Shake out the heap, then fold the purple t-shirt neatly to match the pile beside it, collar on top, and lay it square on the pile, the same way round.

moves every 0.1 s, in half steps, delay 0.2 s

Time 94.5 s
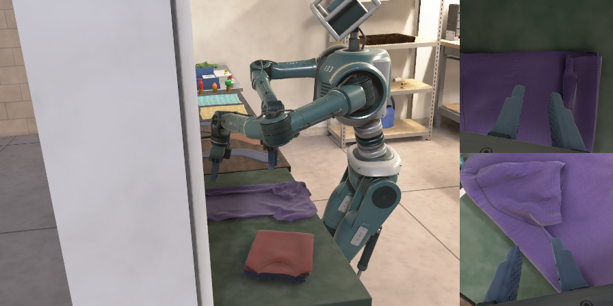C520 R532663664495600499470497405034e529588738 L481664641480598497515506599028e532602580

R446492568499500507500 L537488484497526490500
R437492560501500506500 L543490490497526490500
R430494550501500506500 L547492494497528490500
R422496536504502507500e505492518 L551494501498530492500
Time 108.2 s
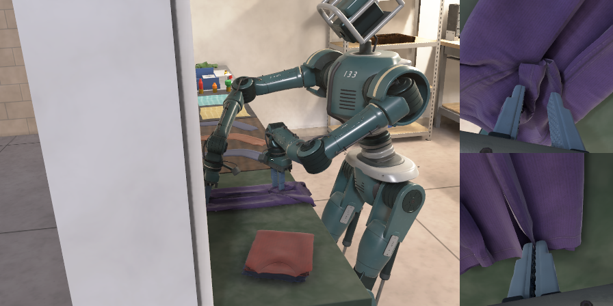C520 R471686638475597497511500401006e511599704 L538683658501600500445500584028e559626587

R497480520 L496472514
R498472517e498478522 L499466510
R499468514e497476515 L499464503
R499464514e498476517 L500464496
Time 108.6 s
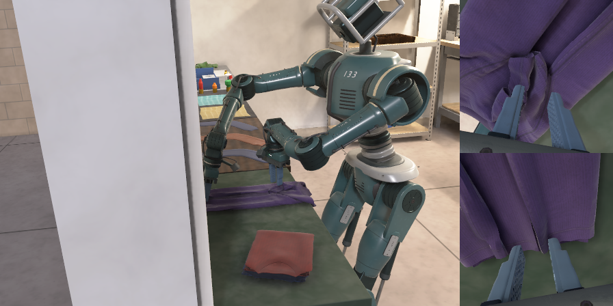C520 R470682643474597497512500401028e510596708 L537677661500600500445500584028e557624589

R498456522e501470531 L501458486
R496450530499504498500 L502454478500502500500
R497458527497514499500 L502462478500514500500
R498474522493524499500 L501476481500524500500
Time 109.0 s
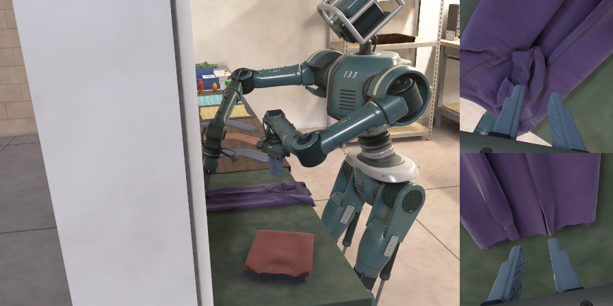C520 R470672647475597497511499401028e510590714 L537669659500600500446500584028e556620587

R498482522493530499500 L501484481500530500500
R497484524492532498500 L502486478500530500500
R499484523492532498500 L503486476500530500500
R497484524492532498500 L502486474500530500500
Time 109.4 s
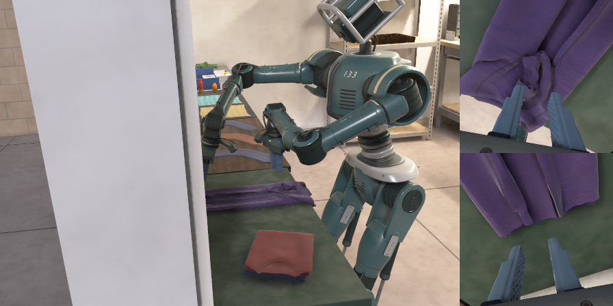C520 R469668651474597497494495400028e511588720 L537665655500600500461500592028e555617582

R497482527493532499500 L503486473500530500500
R497482527493532499500 L502484471500530500500
R497482527491532500500 L501484472500530500500
R498484526492530498500e506488524 L502486474500530500500e501490486
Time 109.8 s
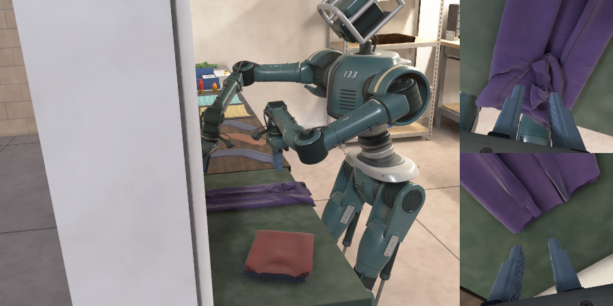C520 R469664658475597497467489406028e512587725 L538661649500600500484500599028e556615576

R499488523495526498500 L502490478500524500500e502484478
R499492514496518500500 L502492483500516500500
R499496507 L501496490500508500500
hold
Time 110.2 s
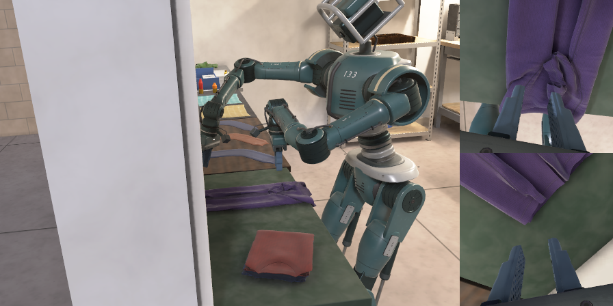C520 R468661662475597497452485414028e514585729 L538659645500600500501500600028e556612572

hold
L501500502500500500512
L507506508
L515512515
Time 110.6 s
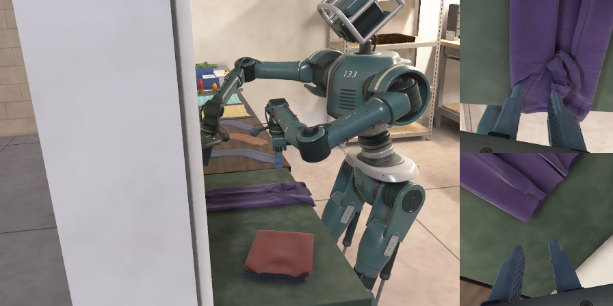C520 R468661662474597497450484415028e514585730 L538658644501600500503500600028e556612572

L525520525
L531524531500498500500
L534526534498498501500
L534526534
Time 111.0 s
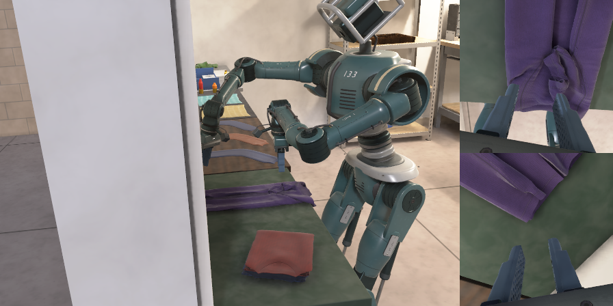C520 R468661662474597497450484415028e514585730 L542661648501600500503500600040e556615575

L528522526
L520516519
L510508510
L504502503
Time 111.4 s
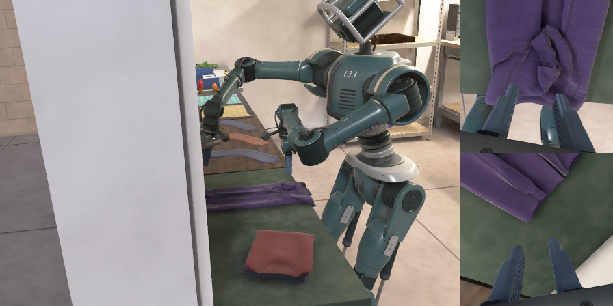C520 R468661662474597497450484415028e514585730 L548666654500600500503500600040e556618580

hold
hold
L499502498500508500482
L498506496500516500500
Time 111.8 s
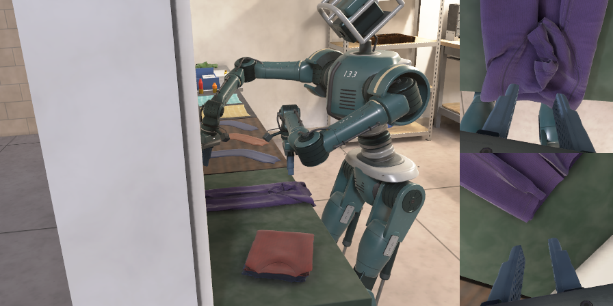C520 R468661662474597497450484415028e514585730 L549667654500600500503500600040e556618580

L497508495500526500500
L494510494500534500500
L493512492500538500500
L495512491500538500500
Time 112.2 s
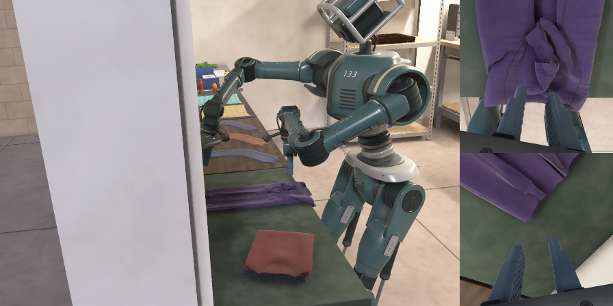C520 R468661662474597497450484415028e514585730 L548669653500600500520500598022e556617579

L495512491501538502500
L495512491501538502500
L496512493500538500500
L496510493500536500500e496486493
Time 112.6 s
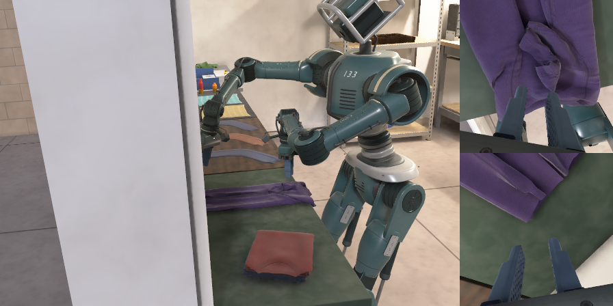C520 R468661662474597497450484415028e514585730 L547671652500600500543500590022e556616577

L495510491500536500500
L495512491500538500500
L495512491500538500500
L496512493500538500500
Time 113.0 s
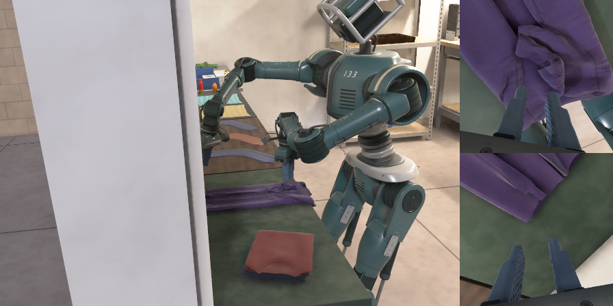C520 R468661662474597497450484415028e514585730 L546674650500600500569500572022e556614576

L496512493500538500500
L496512493501536502500
L496516493501532502500
L497520495500526500500
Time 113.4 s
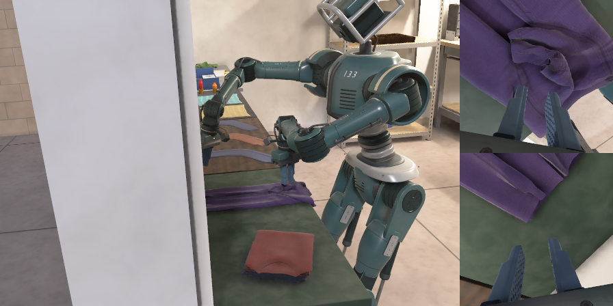C520 R468661662474597497450484415028e514585730 L546676649500600500584500554022e556613574

L497530499500516500500
L498536501
L499532503500500500500
L497524504
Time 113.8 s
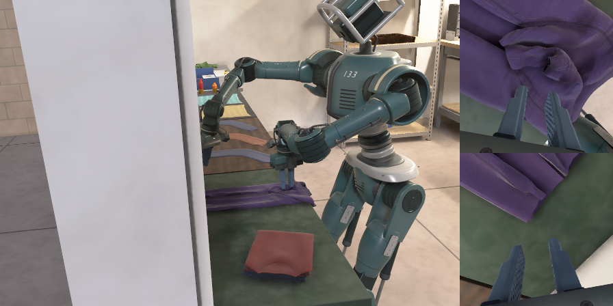C520 R468661662474597497450484415028e514585730 L545682648500600500592500539022e556615575

L496514509
L494506515
L492500518
L491500521
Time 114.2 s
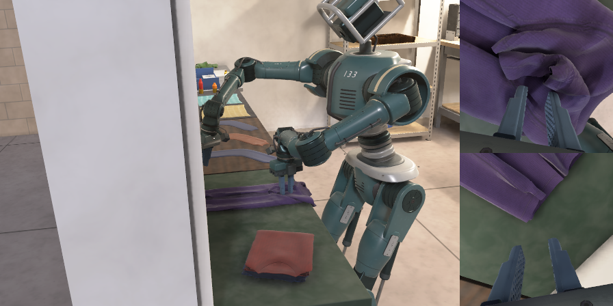C520 R468661662474597497450484415028e514585730 L544685649500600500592500539022e557617577

L491498521
L493496520
L493496520
L492496518
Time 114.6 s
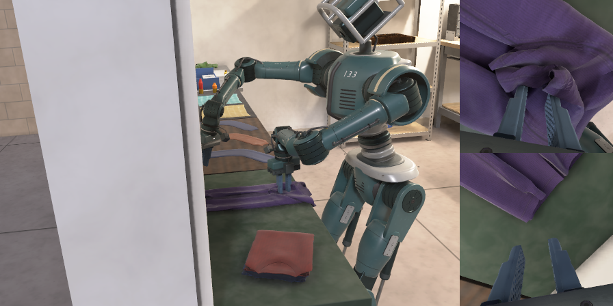C520 R468661662474597497450484415028e514585730 L542685654500600500592500540022e556617581

L492494518
L493494520
L493494520
L492494518
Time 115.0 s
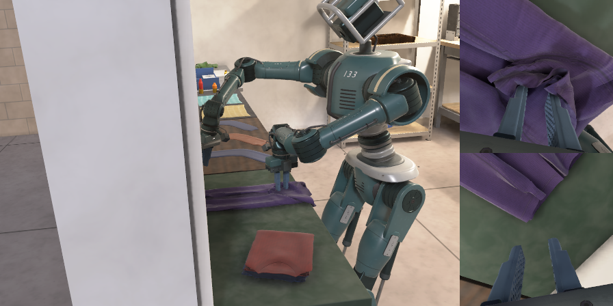C520 R468661662474597497450484415028e514585730 L541684657500600500592500540022e555617585

L492494518
L492494518
hold
hold
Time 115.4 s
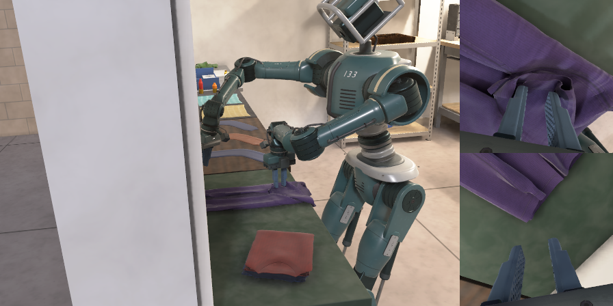C520 R468661662474597497450484415028e514585730 L539683661500600500592500540022e554617589

L500500500
hold
R500500500499502498503 L498500501500500500509
R499502503496506497500 L496496502
R499502503494512497500 L491492505e494488506
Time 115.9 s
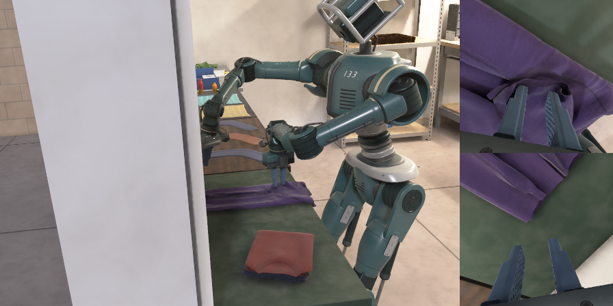C520 R468661662474597497450484415028e514585730 L539683662500600500592500540022e554617590

R500504504489522497500 L484484504
R500504504485528494500 L478478501
R498504505487530493500 L475476496500496500500
R498504505489530492500 L477476492503494501500
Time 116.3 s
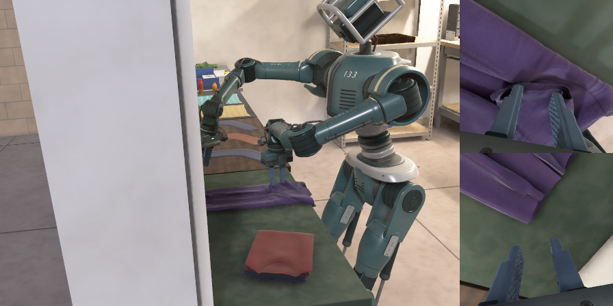C520 R468662663476597494440480423031e515586732 L536680663500600500592500540031e553614591

R500506504491532491500 L477474488504494503500
R500504504491532491500 L476472486504494503500
R500504504491532491500 L477472483504494503500
R500506504491532491500 L476474477504494503500
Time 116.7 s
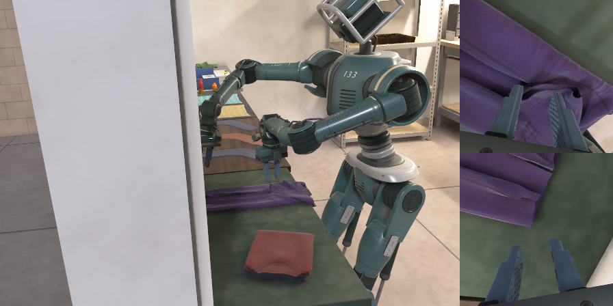C520 R468663664480598491423479440031e515588733 L531675661499600502590500543031e552611588

R499506503491530491500 L472478470504492503500
R499506503491528491500e502502504 L469480460503490501500
R500506504493526492500 L466486446503490501500
R502504504495526491500 L463494433503490501500
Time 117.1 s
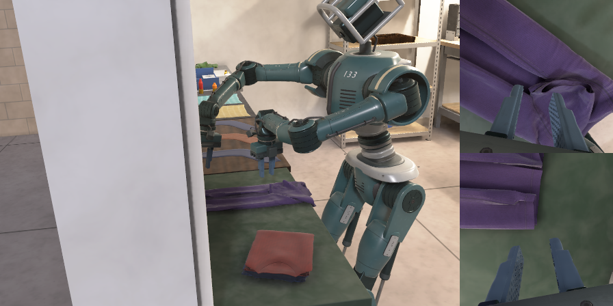C520 R468664665485598487409481463031e516589734 L525669655497600505587500549031e552609582

R503506501497524490500 L462500427505488502500
R500504500497522490500 L462500427505488502500
R501504502496522493500 L466502425504490500500
R501504502496524493500 L464500426504490500500
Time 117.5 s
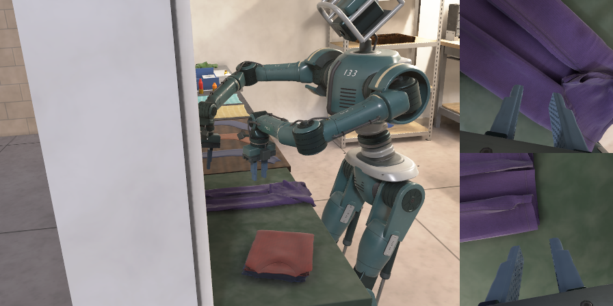C520 R468665666488598487403486478031e515590734 L518668642496600507584500555031e556608570

R501504502497524490500 L464500426504488500500
R501506502497522490500 L464500426503488501500
R501506502496522493500 L464500426503488501500
R501504502496524493500 L463500425504488503500
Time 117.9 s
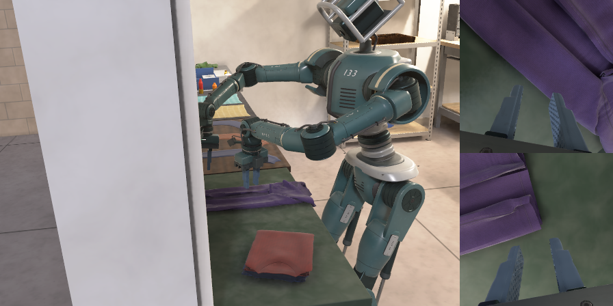C520 R468666666492599486400492498031e515591733 L510668625495599510578497562031e560608561

R499504503497524490500 L464500426505490502500
R501504502497522490500e498498496 L462500427504490500500e514490472
R501506502495522491500 L462502427504488500500
R501504502496522493500 L464500426503488501500
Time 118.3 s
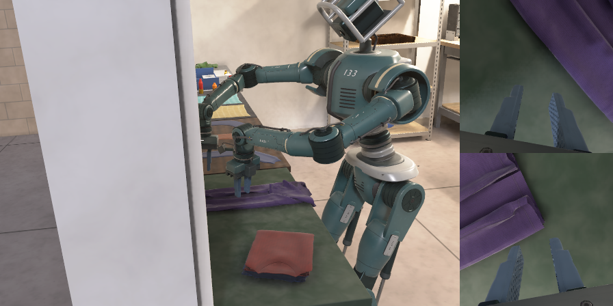C520 R469667666496599484401499515031e515592733 L502668609494599513573495568031e563607555

R501504502498524492500 L464500426503488501500
R501506502498522492500 L466500430504490500500
R501506502496518493500 L471500443504492500500
R501502502497514495500 L479500457503494501500
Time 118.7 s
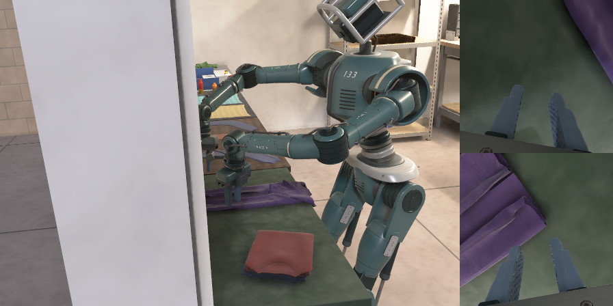C520 R469668667499598483405504529031e515592733 L495668595492599515568494573031e565606552

L490500478501496502500
R500500500
L500502500
hold
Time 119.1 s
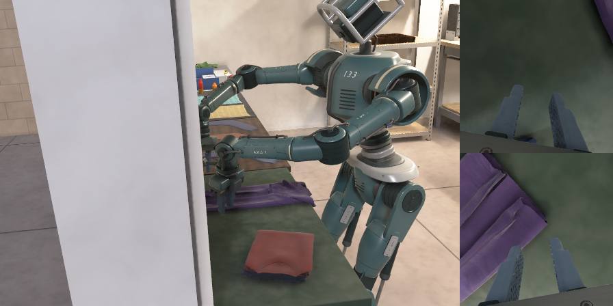C520 R469668667500598481407507537031e516593734 L491668588492598517565493576031e565606551

R499500498
R501500493 B500499498
R502500483500498500500 B500498495
R503500476500496500500 B501496491
R504500466500494500500 B501494488
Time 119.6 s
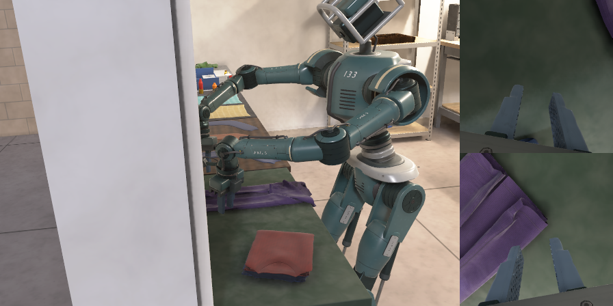C520 R469668667500598481407507537031e515593733 L491669589491598517565493575031e565606552

R505500456500494500500 B502493484
R507502450500494500500 B502492482
R508500443500492500500e487500457 B502491480
R506500440500492500500e485496451 B501490479
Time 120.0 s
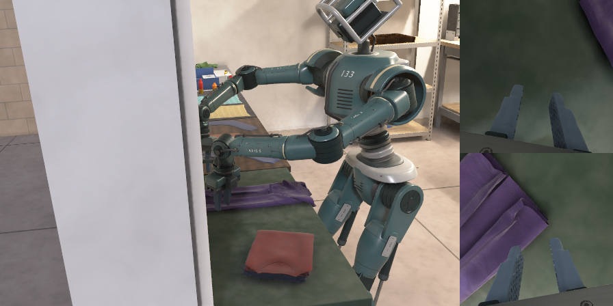C520 R469668667500598481407507537031e515594734 L486668597492598517569493572031e559606557

R506500437500492500500 B502490478
R509500438500490500500 B502489477
R507496439500490500500 B502490478
R508502443500492500500 B502491479
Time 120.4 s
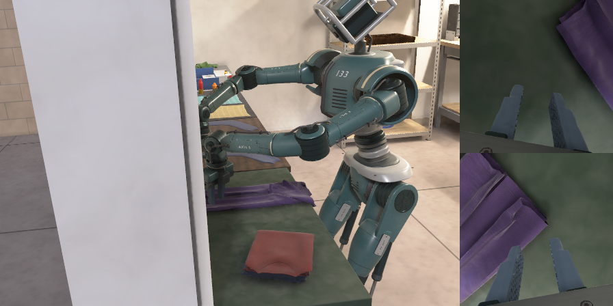C520 R469668667500598481407507537031e515594734 L482669608493598518573493568031e550607565

R507500446500494500500 B502492481
R505500451500494500500 B501492483
R504500461500494500500 B501493486
R504500470 B501495489
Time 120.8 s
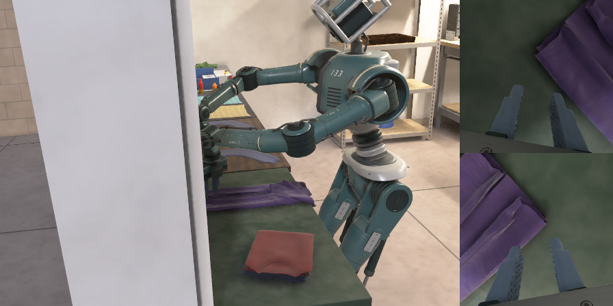C520 R469668667501598482408508537031e515595734 L477669621494598518577493564031e543607572

R503500480500498500500e498494483 B501497493
R501500490500498500500 L499500498 B500498496
hold
R500502500
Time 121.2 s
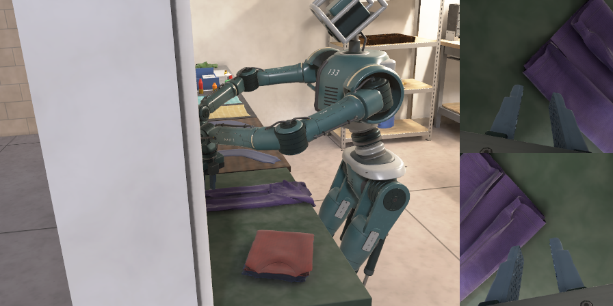C520 R469668668501598481408508537031e516595734 L475668625495598518578493562031e541606575

hold
hold
hold
R499508498 L498506501
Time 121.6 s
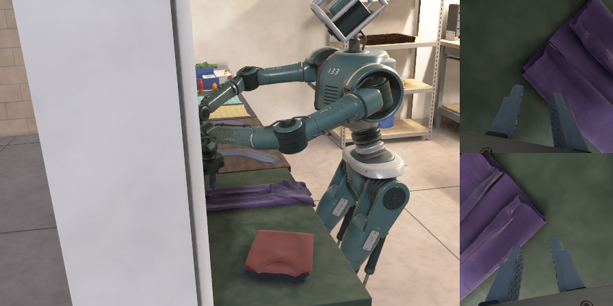C520 R469668668501598481407508537031e516595734 L475668626495598518578493562031e541606575

R497516495 L495516503
R494526489 L491528505
R493530488 L487532505
R493534488 L487534505
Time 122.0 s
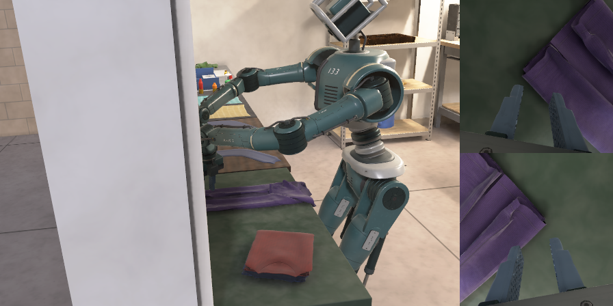C520 R468672666501598481408508537031e516597732 L474672626495598518578493562031e540608577

R491534489501498502500 L487534505
R494528489 L491528505
R495520491 L493520504
R497516495 L496516502
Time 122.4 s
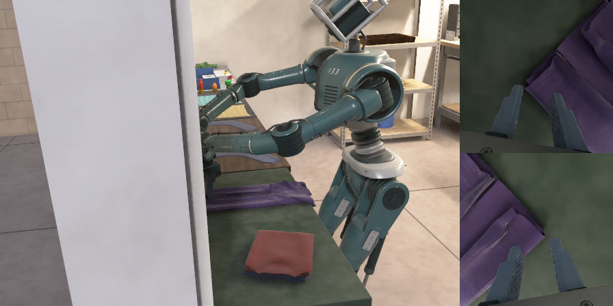C520 R467679664500598482407507536031e516601728 L471679627495598518578493562031e539611582

R499516498 L497516499
R501522502 L500522500
R500526500 L500528500
R500530500 L500530500
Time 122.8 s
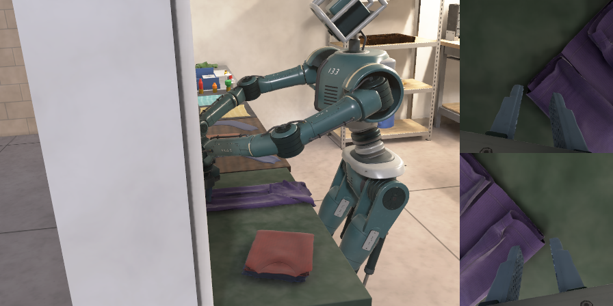C520 R467683664500598482407507537031e516604726 L471683627495598518578493562031e539613584

R500530500 L500528500
R498524501 L500524500500498500500
R500516500 L500518500
R500510500
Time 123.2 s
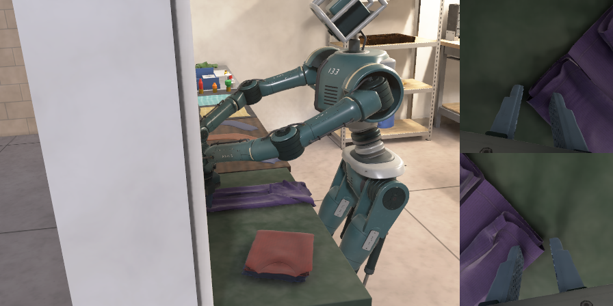C520 R467688664500598482407507537031e517607724 L471688627495598518578493562031e539616586

R500504500
L500504500
hold
hold
R509502500500500500469 L509504504500500500469
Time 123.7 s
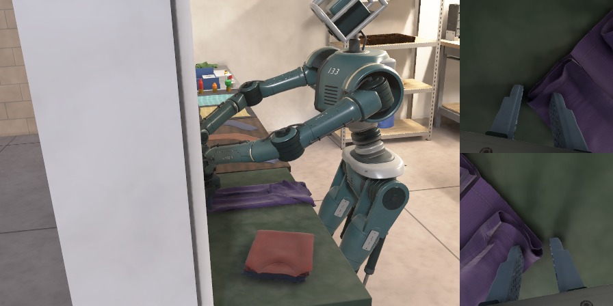C520 R467689664500598482407507536031e517608723 L471689627495598518578493562031e540616587

R516504500e499492514 L516504507
R518504499 L517504506
R513504499 L513506502
L508506498
